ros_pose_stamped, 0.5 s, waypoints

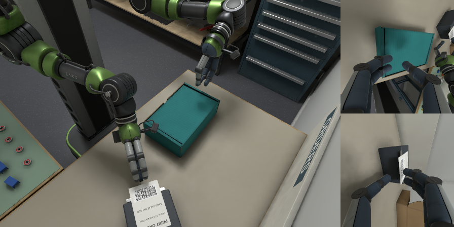R 586 -229 897, 80 -49 -33, 28 -17 94, 26, tips 0 -22 145, 12 21 147, -12 21 147. L 527 124 951, 8 -49 -87, 1 -87 49, 21, tips 0 20 146, 12 -19 146, -12 -19 147. Base. Camera 787 -359 1447, -39 48 -78, 76 65 2
right_pose: {position: {x: 0.5858, y: -0.2294, z: 0.8973}, orientation: {x: 0.710, y: 0.401, z: 0.281, w: 0.506}}
right_gripper: {position: 0.0262}
right_thumb: {thumb_x: 0.0000, thumb_y: -0.0223, thumb_z: 0.1452}
right_index: {index_x: 0.0115, index_y: 0.0210, index_z: 0.1466}
right_middle: {middle_x: -0.0115, middle_y: 0.0210, middle_z: 0.1467}
left_pose: {position: {x: 0.5274, y: 0.1241, z: 0.9512}, orientation: {x: 0.966, y: 0.014, z: 0.038, w: 0.255}}
left_gripper: {position: 0.0212}
left_thumb: {thumb_x: 0.0000, thumb_y: 0.0196, thumb_z: 0.1456}
left_index: {index_x: 0.0115, index_y: -0.0186, index_z: 0.1464}
left_middle: {middle_x: -0.0115, middle_y: -0.0188, middle_z: 0.1466}
base: {forward: 0.0000, left: 0.0000, turn_left: 0.000}

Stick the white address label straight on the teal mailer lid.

right_pose: {position: {x: 0.6134, y: -0.2432, z: 0.8988}, orientation: {x: 0.707, y: 0.402, z: 0.286, w: 0.506}}
right_gripper: {position: 0.0106}
right_thumb: {thumb_x: 0.0000, thumb_y: -0.0148, thumb_z: 0.1452}
right_index: {index_x: 0.0115, index_y: 0.0117, index_z: 0.1466}
right_middle: {middle_x: -0.0115, middle_y: 0.0117, middle_z: 0.1467}
left_pose: {position: {x: 0.5278, y: 0.1241, z: 0.9511}, orientation: {x: 0.966, y: 0.014, z: 0.038, w: 0.255}}
left_gripper: {position: 0.0218}
left_thumb: {thumb_x: 0.0000, thumb_y: 0.0200, thumb_z: 0.1453}
left_index: {index_x: 0.0115, index_y: -0.0189, index_z: 0.1464}
left_middle: {middle_x: -0.0115, middle_y: -0.0189, middle_z: 0.1466}
